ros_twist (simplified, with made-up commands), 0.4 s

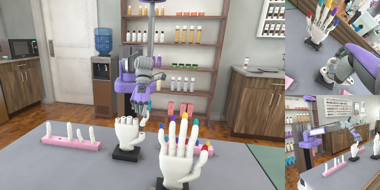R 826 99 1004, -3 6 -100, 98 -19 -4, 2, tips 18 32 104, 18 64 106, 7 33 70, -8 29 64, -17 31 56. Base. Camera 1468 64 1317, -95 3 -32, 2 100 3

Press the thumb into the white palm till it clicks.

twist: {linear: {x: 0.001, y: -0.002, z: -0.052}, angular: {x: -0.01, y: -0.09, z: 0.00}}
gripper: {position: 0.000}
thumb: {thumb_x: 0.000, thumb_y: 0.000, thumb_z: 0.000}
index: {index_x: 0.000, index_y: 0.000, index_z: 0.000}
middle: {middle_x: 0.000, middle_y: 0.000, middle_z: 0.000}
ring: {ring_x: 0.000, ring_y: 0.000, ring_z: 0.000}
little: {little_x: 0.000, little_y: 0.000, little_z: 0.000}
cmd_vel: {linear: {x: 0.000, y: 0.000}, angular: {z: 0.000}}
